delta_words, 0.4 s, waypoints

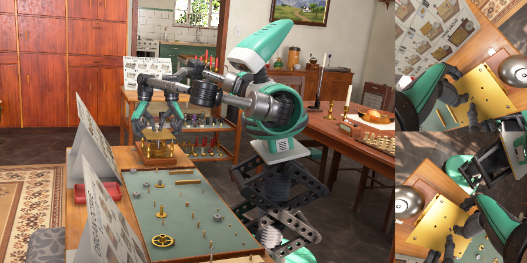R -104 473 1622, -46 84 -30, 83 52 19, 36, tips 15 21 124, 24 72 125, 6 72 125, -10 41 66, -21 40 59. L -179 472 1597, 54 84 3, 79 -51 33, 36, tips 15 -22 124, 24 -72 125, 6 -72 125, -10 -40 67, -21 -39 60. Base. Camera 595, 2 27 96, 100 -8 0

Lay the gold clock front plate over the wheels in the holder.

R down 6 tipaway 0 close 1t500500500i500498500m500499500l499500499 L down 7 tipaway 0 close 2t500500500i500502500m501501500r499500499l500500500 B500500500
